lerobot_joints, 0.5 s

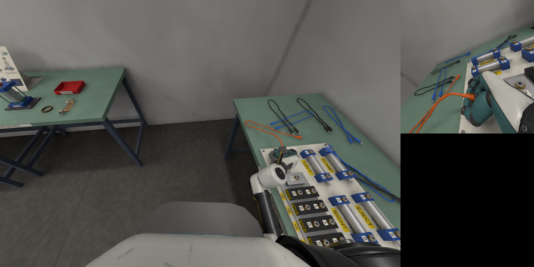R joints -15 10 107 -52 -54 143, 423 -385 71, 88 -11 -47, -12 -99 0, 2, tips 17 34 106, 19 56 107, 6 46 62, -10 43 56, -22 42 50. Torso joints 409. Base. Head 2 52. Camera 68 -2 644, 61 2 -79, 3 -100 0
{"j1.pos": -14.7, "j2.pos": 9.7, "j3.pos": 106.7, "j4.pos": -52.2, "j5.pos": -54.3, "j6.pos": 143.4, "grip.pos": 2, "thumb_x.pos": 17.2, "thumb_y.pos": 34.4, "thumb_z.pos": 106.3, "index_x.pos": 18.7, "index_y.pos": 56.2, "index_z.pos": 106.9, "middle_x.pos": 6.3, "middle_y.pos": 45.6, "middle_z.pos": 62.1, "ring_x.pos": -9.9, "ring_y.pos": 43.3, "ring_z.pos": 55.9, "little_x.pos": -21.7, "little_y.pos": 41.8, "little_z.pos": 50.4, "t1.pos": 408.9, "forward.pos": 0.0, "left.pos": 0.0, "turn_left.pos": 0.0, "pan.pos": 1.7, "tilt.pos": 51.8}

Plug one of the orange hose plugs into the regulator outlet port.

{"j1.pos": -14.5, "j2.pos": 9.8, "j3.pos": 109.3, "j4.pos": -50.6, "j5.pos": -56.0, "j6.pos": 140.9, "grip.pos": 0, "thumb_x.pos": 18.6, "thumb_y.pos": 45.7, "thumb_z.pos": 99.3, "index_x.pos": 21.1, "index_y.pos": 44.9, "index_z.pos": 100.1, "middle_x.pos": 6.3, "middle_y.pos": 45.5, "middle_z.pos": 62.2, "ring_x.pos": -10.7, "ring_y.pos": 43.4, "ring_z.pos": 55.1, "little_x.pos": -22.1, "little_y.pos": 41.6, "little_z.pos": 51.0, "t1.pos": 409.0, "forward.pos": 0.2, "left.pos": -0.1, "turn_left.pos": 0.0, "pan.pos": 1.7, "tilt.pos": 51.8}
